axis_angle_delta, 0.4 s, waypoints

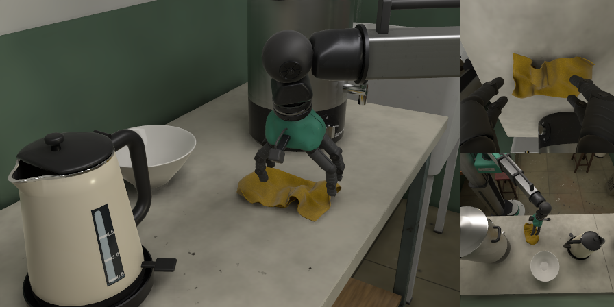R 421 -669 62, -33 -5 -94, 14 -99 0, 107, tips 18 -62 147, 18 61 147, -18 61 147, -18 -62 147. Camera 1111 -345 479, -74 -51 -44, -55 83 -3

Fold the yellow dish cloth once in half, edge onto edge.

position: 1.8 -0.8 -1.4; rotation: 0.10 -0.98 -0.17 17.3; gripper: 8.3; thumb: 0.0 1.1 0.1; index: 0.0 -1.4 0.1; middle: 0.0 -1.5 0.1; ring: 0.0 1.3 0.1
